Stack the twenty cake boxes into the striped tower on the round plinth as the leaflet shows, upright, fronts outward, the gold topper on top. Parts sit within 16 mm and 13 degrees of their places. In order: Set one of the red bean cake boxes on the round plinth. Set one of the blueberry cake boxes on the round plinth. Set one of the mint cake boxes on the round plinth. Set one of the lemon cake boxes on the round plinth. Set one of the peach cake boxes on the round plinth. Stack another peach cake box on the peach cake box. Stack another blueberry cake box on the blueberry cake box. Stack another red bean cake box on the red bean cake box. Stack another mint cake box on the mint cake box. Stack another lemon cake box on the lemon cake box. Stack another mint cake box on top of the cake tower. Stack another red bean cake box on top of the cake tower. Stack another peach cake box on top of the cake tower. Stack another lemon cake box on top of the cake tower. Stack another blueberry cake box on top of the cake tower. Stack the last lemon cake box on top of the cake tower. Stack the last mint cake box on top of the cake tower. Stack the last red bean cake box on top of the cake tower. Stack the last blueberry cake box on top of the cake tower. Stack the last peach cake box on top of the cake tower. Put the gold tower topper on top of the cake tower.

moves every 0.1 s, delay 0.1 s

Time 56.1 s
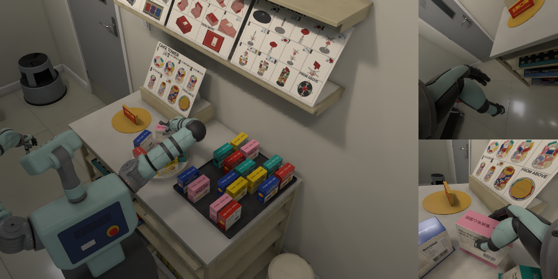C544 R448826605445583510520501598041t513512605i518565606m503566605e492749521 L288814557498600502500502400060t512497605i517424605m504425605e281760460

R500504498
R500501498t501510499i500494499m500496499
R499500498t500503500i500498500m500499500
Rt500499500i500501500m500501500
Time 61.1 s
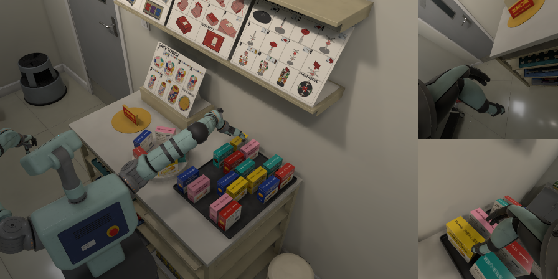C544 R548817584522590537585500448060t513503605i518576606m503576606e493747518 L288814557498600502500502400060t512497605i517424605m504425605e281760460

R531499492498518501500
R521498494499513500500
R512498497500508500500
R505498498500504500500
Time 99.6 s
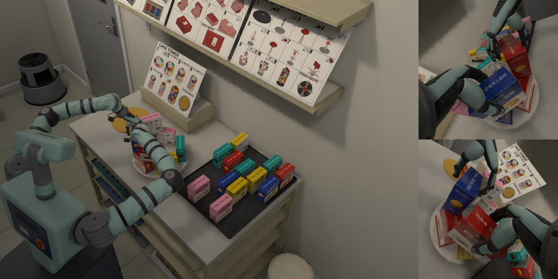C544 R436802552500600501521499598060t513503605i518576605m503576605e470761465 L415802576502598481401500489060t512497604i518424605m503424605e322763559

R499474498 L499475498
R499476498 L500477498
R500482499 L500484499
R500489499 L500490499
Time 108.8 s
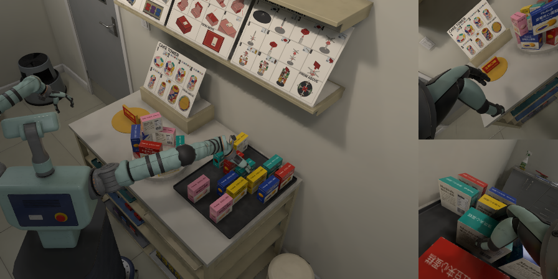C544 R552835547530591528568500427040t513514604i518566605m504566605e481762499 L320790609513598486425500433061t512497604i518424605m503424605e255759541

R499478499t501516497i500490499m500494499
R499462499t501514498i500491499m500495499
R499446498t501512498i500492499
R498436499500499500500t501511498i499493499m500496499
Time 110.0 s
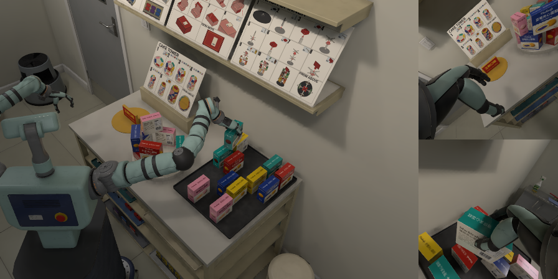C544 R533778557520591536589499454040t513513604i518566605m503566605e480749481 L320790609513598486425500433061t512497604i518424605m503424605e255759542

R452490527500475500500e501503500
R452495526501475501500t501517497i500489499
R452497526501476501500
R452498526500476501500
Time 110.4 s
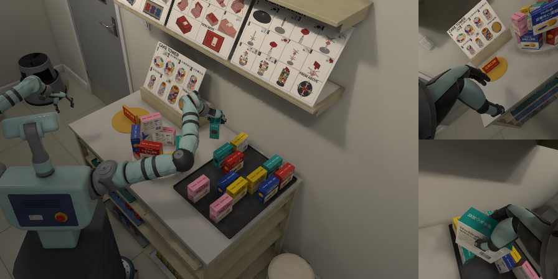C544 R509773570503591541600499493040t513513604i518566605m503567605e480749480 L320791609513598486425500433061t512497604i518424605m503424605e255759542

R452499527500475501500
R452499527500475500500t501515498i500490498m500494499
R452499526500475500500i500491498m500495499
R452499526500476501500t501515498
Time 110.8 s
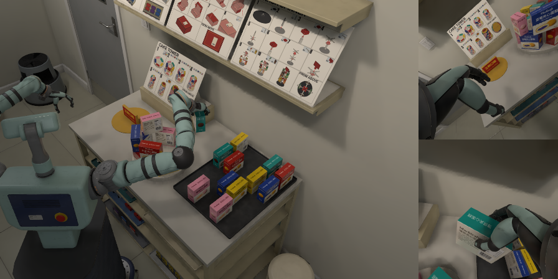C544 R488773582489592538596499529041t513513604i518566605m503566605e480748485 L320790609513598486425500433061t512497604i518424605m503424605e255759542

R456498524501478501500
R462498521501481501500t501517497i499490499
R468499517500484501500
R474499513500487501500
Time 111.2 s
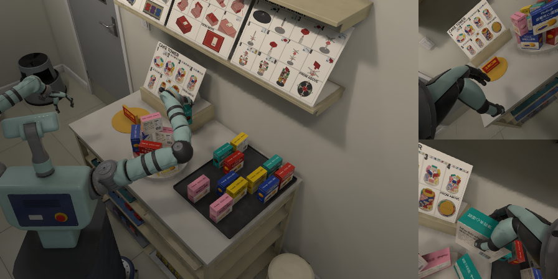C544 R471773591478592533582500557041t513513604i518566605m503566605e479748492 L320791609513598486425500433061t512497604i518424605m503424605e255759542

R482498509501491501500
R488498506501494500500
R493498502
hold
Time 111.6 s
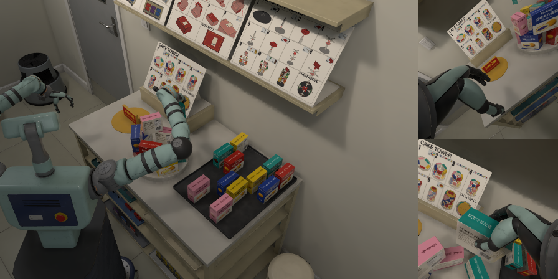C544 R464773595474591531575499566041t513513604i517566605m503566605e478748495 L320790609513598486425500433061t512497604i518424605m503424605e255759542

hold
hold
R498500499500499500500
R496502500500498500500
R496511501
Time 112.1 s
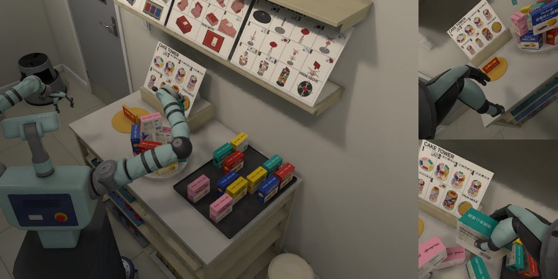C544 R463774596473591530574500567041t513513604i517566605m503566605e478748495 L320790609513598486425500433061t512497604i518424605m503424605e255759542

R496521500501499499500
R497530499
R499536499
R500536499
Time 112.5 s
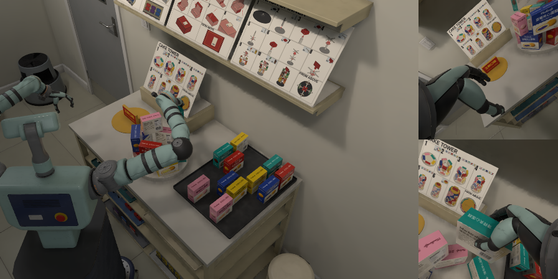C544 R462785596473591531573498568041t513513604i517566605m503566605e479750494 L320791609513598486425500433061t512497604i518424605m503424605e255759542

R499532499
R499525498
R499519498
R499514499
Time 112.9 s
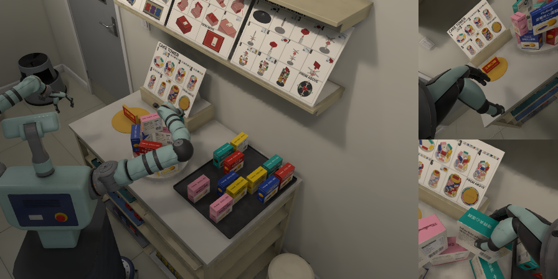C544 R462799596473591531573499568041t513513604i517566605m503566605e479752495 L320791609513598486425500433061t512497604i518424605m503424605e255759542

R499510499
R499505499
R499501498t501513498i500492499m501496499
R499500498t500504500i500497500m500499500
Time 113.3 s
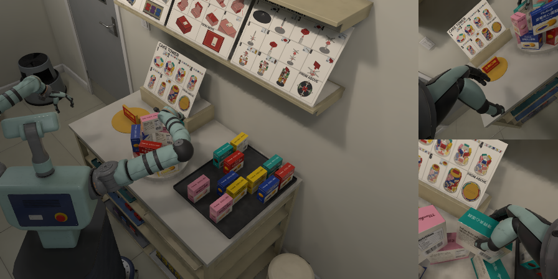C544 R462804596473591531573499568041t513513604i517566605m503566605e479752496 L320790609513598486425500433061t512497604i518424605m503424605e255759542

Rt500499500i500501500m500501500
Rt500499500i500501500m500501500
Rt500498500i500502500m500502500
Rt500498500i500502500m500502500
Rt500494500i500506500m500505500
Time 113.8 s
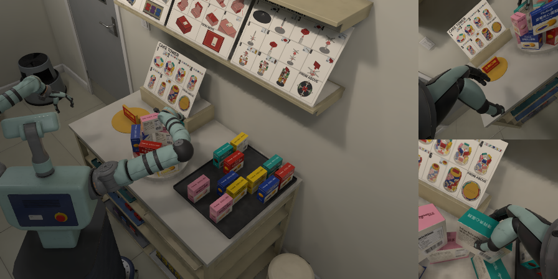C544 R462804596473591531573499568045t513511605i517568606m503569605e479752496 L320790609513598486425500433061t512497604i518424605m503424605e255759542

Rt500492500i500508500m500508500
Rt500494500i500506500m500506500
R499496499
R499488499
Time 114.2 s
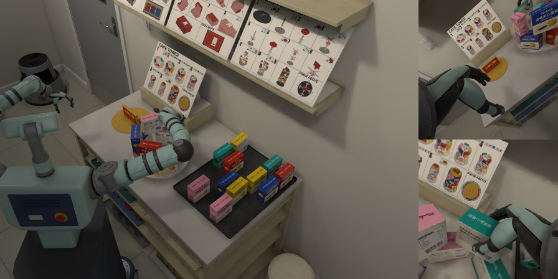C544 R462804596473591531573499568059t513504605i518575606m503575605e479752496 L320790609513598486425500433061t512497604i518424605m503424605e255759542

R499479499
R499474499
R499474499
R499479499
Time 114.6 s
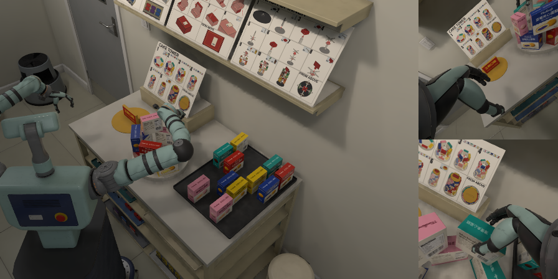C544 R462796596473591531573499568060t513503605i518576606m503576605e479751495 L320790609513598486425500433061t512497604i518424605m503424605e255759542

R499485499
R499492499
hold
hold
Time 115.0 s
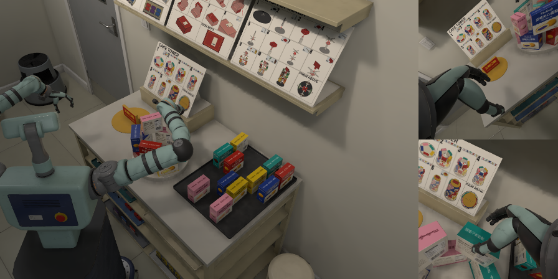C544 R462791596473591531573499568060t513503605i518576606m503576605e479750494 L320791609513598486425500433061t512497604i518424605m503424605e255759542

hold
B499499504
B497495514
B494489526
B491483538
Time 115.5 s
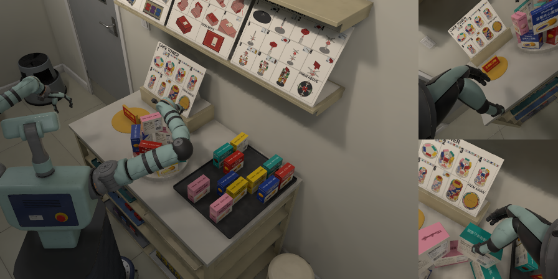C544 R459791599473591530571498570060t513503605i518576606m503576605e480750498 L317791608513598486427500431061t512497604i518424605m503424605e254759536

R502498497 B489478550
B487475559
B485472566
B484469571
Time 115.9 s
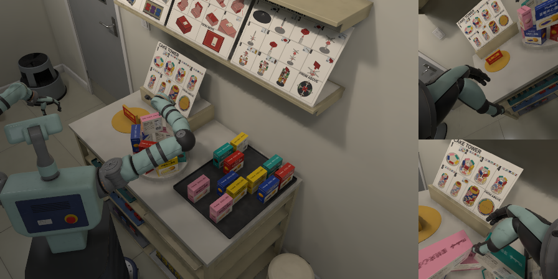C544 R446791609468591525559499581060t513503605i518576606m503576605e482750515 L304790595515598489439500420061t512497604i518424605m503424605e252759513

B484468574
B485468574
B485469572
B485471567
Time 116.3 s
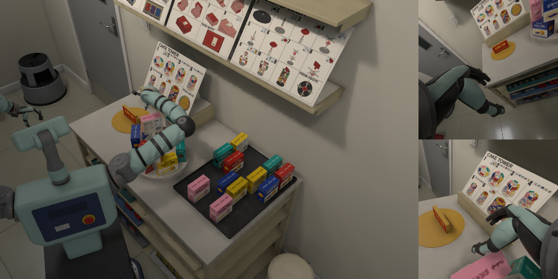C544 R426790620464591518542498591060t513503605i518576606m503576605e480750532 L290790578517598492456500410061t512497604i518424605m503424605e255759491

B487475560
B489479551
B491483540
B493488528
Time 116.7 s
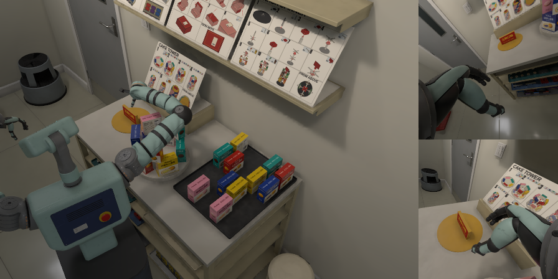C544 R405791626461591511523499597060t513503605i518576606m503576605e475750552 L279790558518598495475500403061t512497604i518424605m503424605e263759464

B496494515
hold
hold
hold
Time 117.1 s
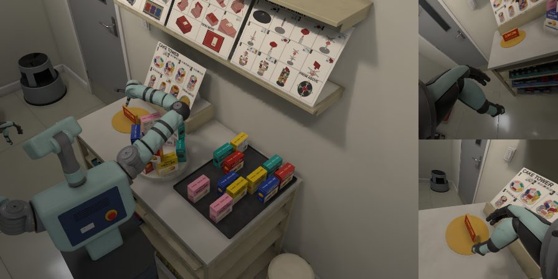C544 R400791627460591509519499598060t513503605i518576606m503576605e474750555 L278790554518598496479500402061t512497604i518424605m503424605e265759461

hold
hold
hold
hold
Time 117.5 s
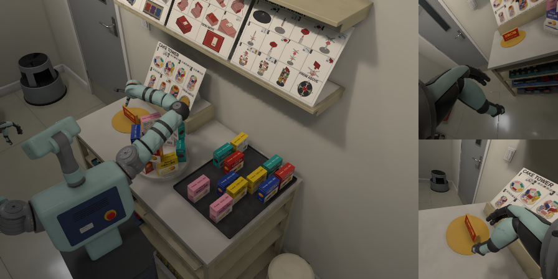C544 R400791627460591509519499598060t513503605i518576606m503576605e474750554 L278790554518598496479500402061t512497604i518424605m503424605e265759461

hold
R507498497500503500500
R517498494500507499500
R531498490500514499500
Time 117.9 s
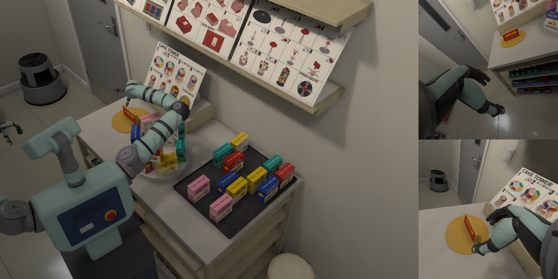C544 R403791626461591510522499597060t513503605i518576606m503576605e476750553 L278791554519598496479500402061t512497604i518424605m503424605e265759461

R544498487499520498500
R553498485498524498500
R557498484498526497500
R558498484498526497500
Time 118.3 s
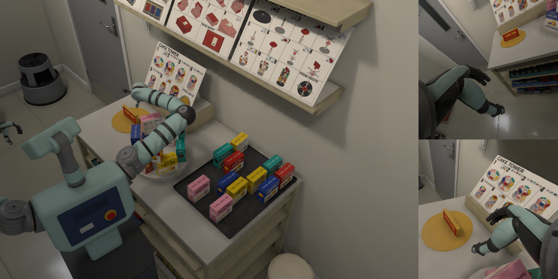C544 R423791622468592520551499586060t513503605i518576606m503576605e484749542 L278790554518598496479500402061t512497604i518424605m503424605e265759461

R558498485498526498500
R558499485497527498500
R559498484497527497500e509499483
R559498484497527498500e507500485
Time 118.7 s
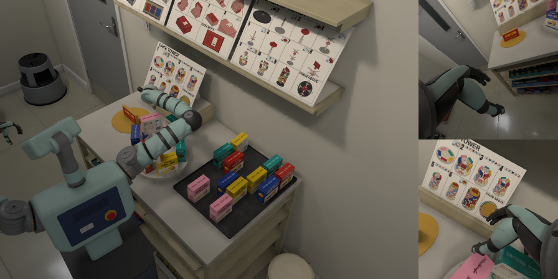C544 R449791616480594528581499559060t513503605i518576606m503576605e490747532 L278790554519598496479500402061t512497604i518424605m503424605e265759461

R559499485497527498500
R559501485497527498500
R559503485497527499500
R559510485497527499500
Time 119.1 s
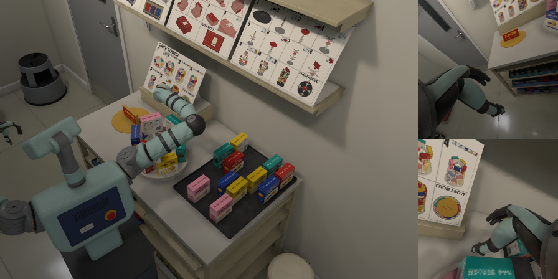C544 R475791610493595530597500523060t513503605i518576606m503576605e492745525 L278790554518598496479500402061t512497604i518424605m503424605e265759461

R558517485497526499500e500500499
R559523485497526500500e500502504
R559527485497527500500e498502509
R560527485497527500500
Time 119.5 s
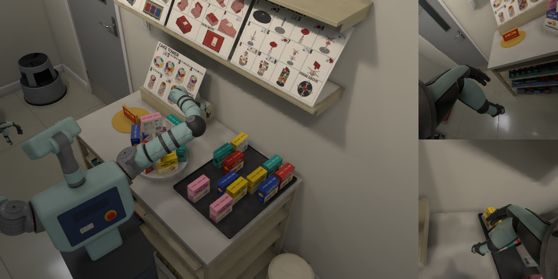C544 R502800605504597526599501483060t513503605i518576606m503576605e492745525 L278790554518598496479500402061t512497604i518424605m503424605e265759461

R559526485498526500500
R557523486498523500500
R555520486498520500500
R549516487499516500500
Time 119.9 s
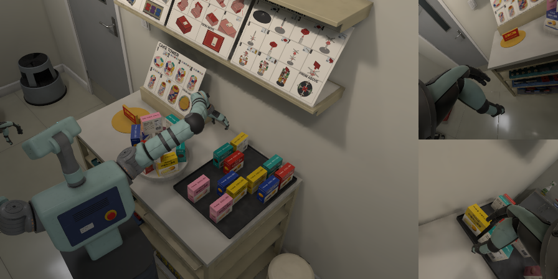C544 R527812599511598519586500449060t513503605i518576606m503576605e489748533 L278790554518598496479500402061t512497604i518424605m503424605e265759461

R542511489500512500500
R533506491500508499500
R524503493500505499500
R515500496
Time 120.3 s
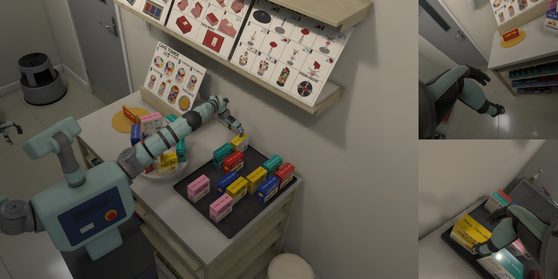C544 R544817595513598516576500435060t513503605i518576606m503576605e486752541 L278790554518598496479500402061t512497604i518424605m503424605e265759461

R508498498
hold
hold
R500498498
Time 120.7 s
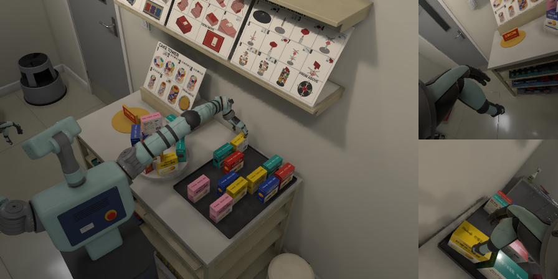C544 R548818595514598516576500435060t513503605i518576606m503576605e486753542 L278790554518598496479500402061t512497604i518424605m503424605e265759461

hold
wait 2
R499504499500501500500
R500511499500502500500
R500520499
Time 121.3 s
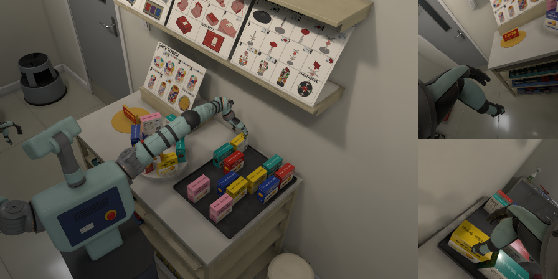C544 R548820595514598515575500434060t513503605i518576606m503576605e485754544 L278790554518598496479500402061t512497604i518424605m503424605e265759461

R500527499500501500500t500502500i500498500m500497500
R500526499t500508500i500493500m500492500
R500521498t500511500i500489500m500488500
R499513498t500506500i500494500m500496500
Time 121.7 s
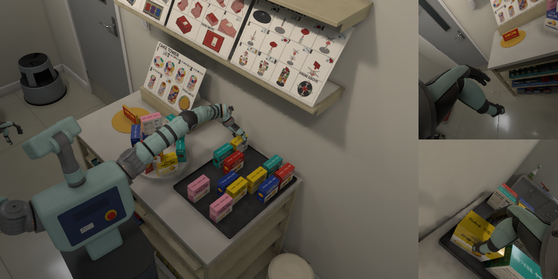C544 R548832595514598515574500433048t513509605i517570606m503569605e482759549 L278791554518598496479500402061t512497604i518424605m503424605e265759461

R499507498t500507499i500496499m500497499
Rt501516498i500492499m500496499
Rt502527494i500484497m501491498
Rt502527493i500484497
R500499499t502529492i499481496m500487498
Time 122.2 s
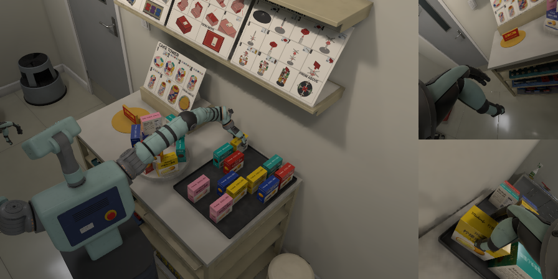C544 R548834595514598515574500433040t514514604i518566605m504567605e482760550 L278791554518598496479500402061t512497604i518424605m503424605e265759461

Rt501526493m500488498
Rt501523494i499483497m500489498
Rt500518496i500488498m500492498
R499497498t500515497i500491499m500494499
R499492499t500513498i500493499
R500479499t500512498i500494499m501495499
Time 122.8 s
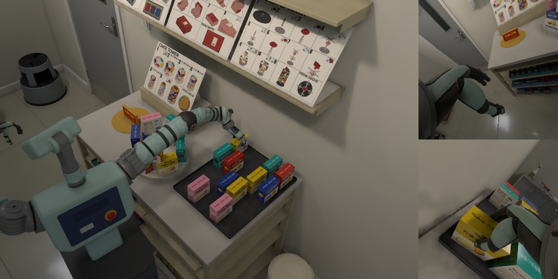C544 R548834595514598515574500433040t513513604i517565605m503566605e482760550 L278791554518598496479500402061t512497604i518424605m503424605e265759461

R500463498t500511499
R499447498
R499436498t501514498i500492499
R495432498500497500500t501517497i500491499m500494499
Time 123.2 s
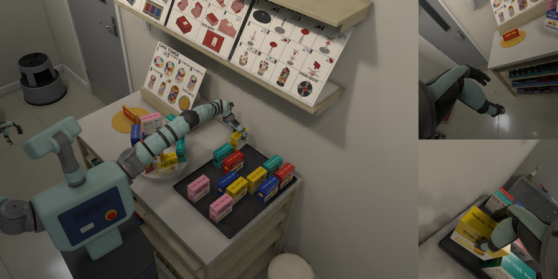C544 R548816595514598515574500433041t513512605i518565605m504566605e486752542 L278790554518598496479500402061t512497604i518424605m503424605e265759461

R490433498500492500500t501518497m500493499
R479438500500482500500e507477467
R468444501500473500500t501517497m500493498
R459452501500466500500t501516497
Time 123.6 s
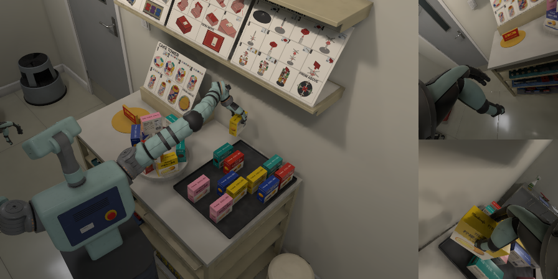C544 R541789595511598517586499449041t513513605i518566605m504566606e490742526 L278791554518598496479500402061t512497604i518424605m503424605e265759461

R455462502501462501500
R454473502500461501500e508500465
R454482503500461501500e509508471
R454490503500461501500e509512477
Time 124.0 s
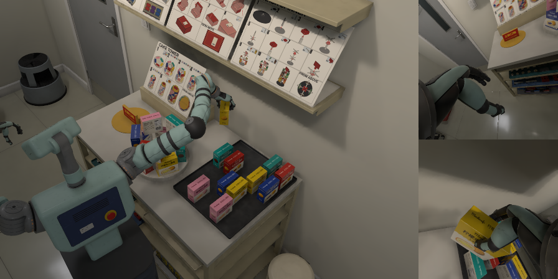C544 R521774596501598521600499502041t513513605i518566605m504566605e493741510 L278791554519598496479500402061t512497604i518424605m503424605e265759461

R454495503500460501500e512523483
R453498503500460501500e517546496
R453498503500461501500e515560511
R453498504500461501500e508553517
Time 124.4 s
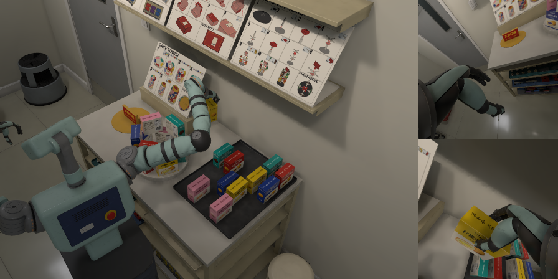C544 R501773598489598517582499558041t513513605i518566605m504566605e500758507 L278790554518598496479500402061t512497604i518424605m503424605e265759461

R452499504499460501500e502534516
R451498504499460501500e499518516
R451497503500460501500e497510518
R452497503500460501500e496507520
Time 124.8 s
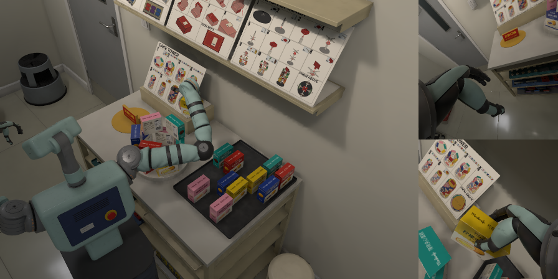C544 R480773600481598507536500593041t513513605i518566605m504566605e500769514 L278791554518598496479500402061t512497604i518424605m503424605e265759461

R452498504500460501500e495504523
R452498504500460501500e493500527
R452498503500461501500e491495529
R453498503500461501500e490491528
